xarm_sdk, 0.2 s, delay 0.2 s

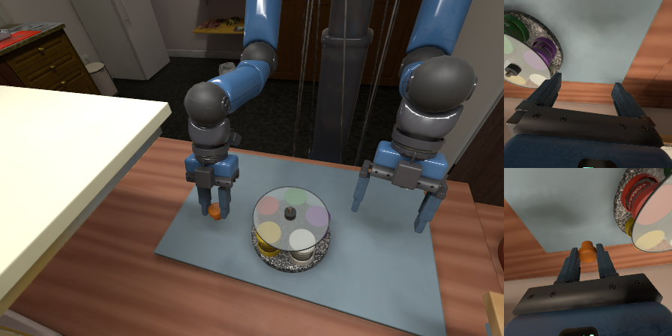R 662 -199 112, 34 2 -94, -7 100 0, 32. L 611 127 147, 34 -6 -94, 16 99 -1, 94. Base. Camera 920 15 553, -64 -29 -72, -31 94 -10
right.set_servo_cartesian([661.5, -199.3, 111.9, -179.7, 20.2, -176.2])
right.set_gripper_position(289)
left.set_servo_cartesian([611.0, 127.4, 146.9, -179.6, 20.1, 170.8])
left.set_gripper_position(850)
base.move(0.0, 0.0, 0.0)

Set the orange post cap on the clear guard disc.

right.set_servo_cartesian([639.2, -109.9, 144.1, -179.8, 19.9, -171.6])
right.set_gripper_position(202)
left.set_servo_cartesian([611.1, 133.2, 144.5, -179.7, 20.0, 171.1])
base.move(-0.1, 0.0, 0.0)
